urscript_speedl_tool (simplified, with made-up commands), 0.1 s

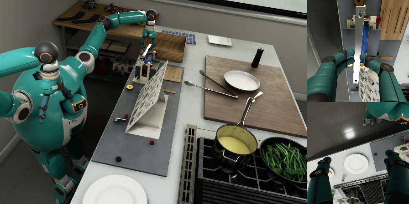R -296 673 762, 0 100 0, 43 0 90, 126, tips 0 -75 146, 12 74 147, -12 74 147. L 47 842 1631, -2 100 0, 97 2 -23, 10, tips 0 13 144, 12 -14 146, -12 -14 146. Base. Camera 1078, 6 62 78, 99 -10 0

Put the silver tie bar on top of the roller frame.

right: speedl(in_tool([0.000, 0.000, 0.000, 0.00, 0.00, 0.00]), a=5)
right: rq_move(0)
right: set_thumb([0.000, 0.000, 0.000])
right: set_index([0.000, 0.000, 0.000])
right: set_middle([0.000, 0.000, 0.000])
left: speedl(in_tool([0.005, 0.007, 0.009, 0.00, 0.00, 0.00]), a=5)
left: rq_move(255)
left: set_thumb([0.000, 0.000, 0.000])
left: set_index([0.000, 0.000, 0.000])
left: set_middle([0.000, 0.000, 0.000])
set_base([0.000, 0.000, 0.00])
